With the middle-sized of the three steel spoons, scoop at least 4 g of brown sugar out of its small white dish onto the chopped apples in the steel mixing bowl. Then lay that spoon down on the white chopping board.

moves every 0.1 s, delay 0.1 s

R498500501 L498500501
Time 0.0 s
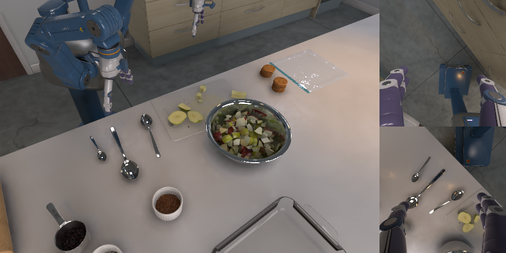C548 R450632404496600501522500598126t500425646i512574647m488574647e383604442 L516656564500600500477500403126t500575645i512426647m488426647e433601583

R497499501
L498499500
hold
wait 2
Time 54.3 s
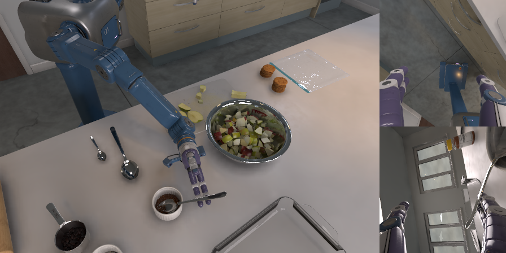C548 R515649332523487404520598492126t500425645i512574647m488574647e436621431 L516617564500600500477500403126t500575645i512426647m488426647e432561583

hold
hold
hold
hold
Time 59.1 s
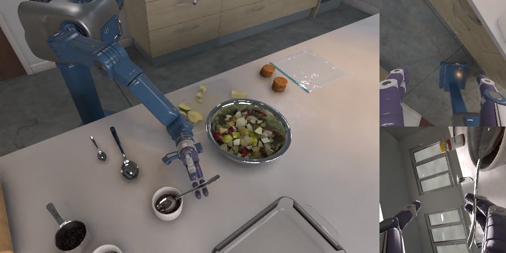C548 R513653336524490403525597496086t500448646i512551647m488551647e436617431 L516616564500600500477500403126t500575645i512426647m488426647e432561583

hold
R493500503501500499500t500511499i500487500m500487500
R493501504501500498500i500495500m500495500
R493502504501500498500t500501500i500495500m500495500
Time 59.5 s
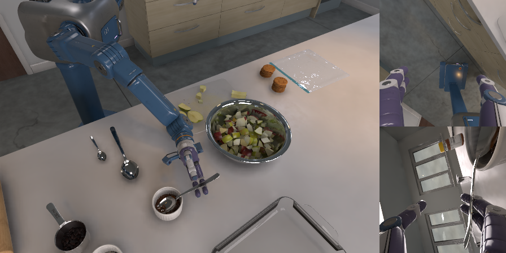C548 R513653337525490404527596497063t500460646i512541647m488541647e436616431 L516617564500600500477500403126t500575645i512426647m488426647e432561583

R493503504502500498500t500504500i500495500m500496500
R494502503i500496500
R494501503501500498500t500516497i500488498m500488498
R494501503t500501500i500499500m500499500
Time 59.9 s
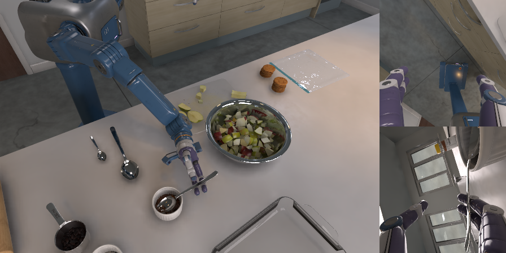C548 R513655338525492404529596500056t500463645i512536646m488536647e436616432 L516617564500600500477500403126t500575645i512426647m488426647e432561583

R494500502i500501500m500501500
Rm500504501
hold
hold
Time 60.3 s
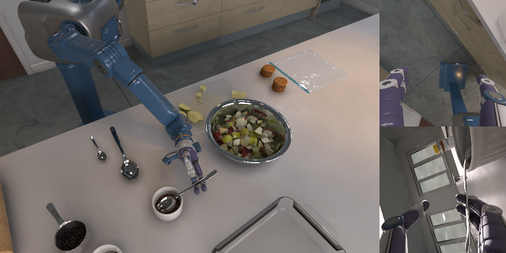C548 R513656339525492404531595500051t500466645i512533646m488534646e436616432 L516617564500600500477500403126t500575645i512426647m488426647e432561583

hold
hold
hold
R494498501501501499500t500505500i500496500m500495500
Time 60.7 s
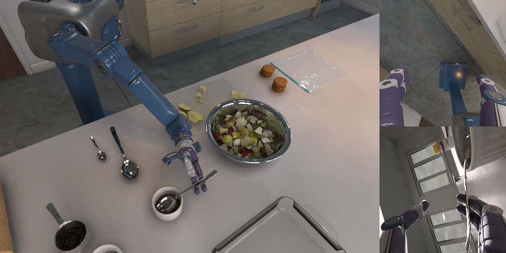C548 R513656339525492404531595500052t500465645i512534646m488534647e436616432 L516616564500600500477500403126t500575645i512426647m488426647e432561583

R495499501t500512500i500489500m500488500
R495500500501500499500t500512500i500489500m500488500
R495502499501500499500t500512500i500489500m500488500
R495502499501500499500i500489500m500490500
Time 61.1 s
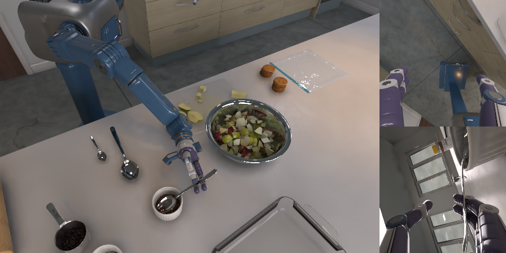C548 R513657339525493403532595502034t500474645i512526646m488525647e436616432 L516617564500600500477500403126t500575645i512426647m488426647e432561583

R495502499501500498500t500505500i500496500m500495500
R495502499t500504500i500496500m500495500
R495502499501501499500t500503499m500497499
R495500500501500499500t500510496i500492498m500491497
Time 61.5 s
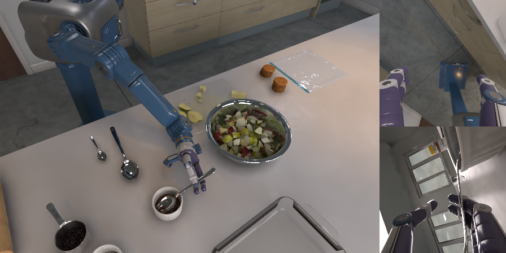C548 R514659338525494403535594503018t500482645i512518646m488517647e436618432 L516616564500600500477500403126t500575645i512426647m488426647e432561583

R495499501500500499500t500503499i500498500m500497499
Rt500508497i500494498m500493498
Rt500496502i500502501m500503501
hold
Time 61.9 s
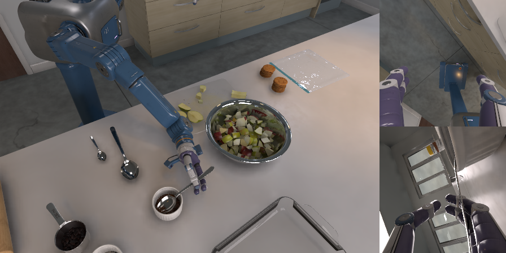C548 R514659338526494403536593504007t500489643i512513645m488511645e437619432 L516616564500600500477500403126t500575645i512426647m488426647e432561583

hold
Ri500501501
Rm500501501
hold
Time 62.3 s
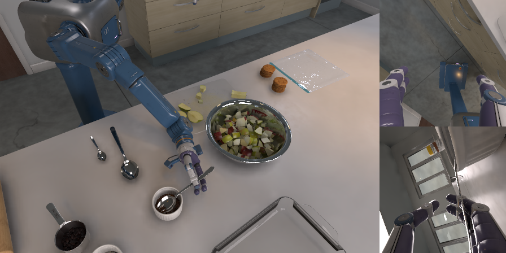C548 R514659338526494403536593504013t500485645i512515646m488514646e437619432 L516616564500600500477500403126t500575645i512426647m488426647e432561583

hold
hold
hold
hold
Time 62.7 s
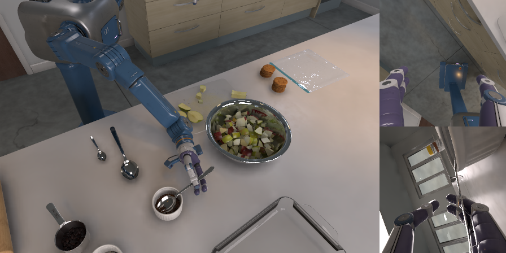C548 R514659338526494403536593504013t500485645i512515647m488515647e437619432 L516617564500600500477500403126t500575645i512426647m488426647e432561583

hold
hold
hold
hold
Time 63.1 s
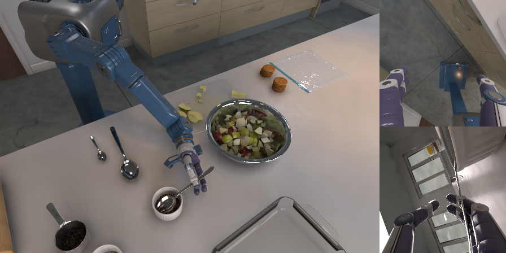C548 R514659338526494403536593504013t500485645i512515647m488515647e437619432 L516616564500600500477500403126t500575645i512426647m488426647e432561583

hold
hold
hold
hold
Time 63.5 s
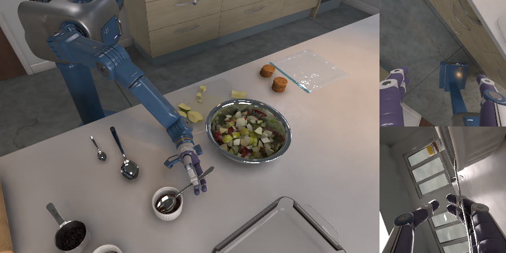C548 R514659338526494403536593504013t500485645i512515647m488515647e437619432 L516616564500600500477500403126t500575645i512426647m488426647e432561583

hold
hold
hold
hold
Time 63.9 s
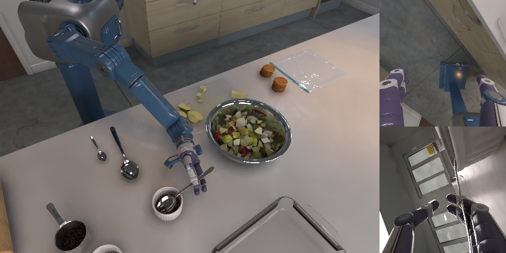C548 R514659338526494403536593504013t500485645i512515647m488515647e437619432 L516616564500600500477500403126t500575645i512426647m488426647e432561583

hold
hold
hold
hold
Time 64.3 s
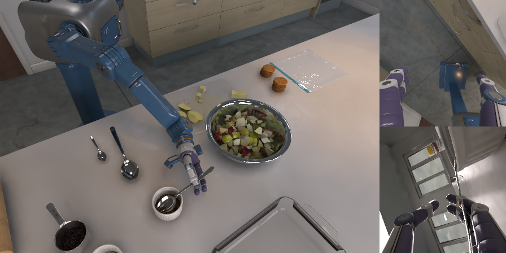C548 R514659338526494403536593504013t500485645i512515647m488515647e437619432 L516616564500600500477500403126t500575645i512426647m488426647e432561583

hold
hold
hold
hold
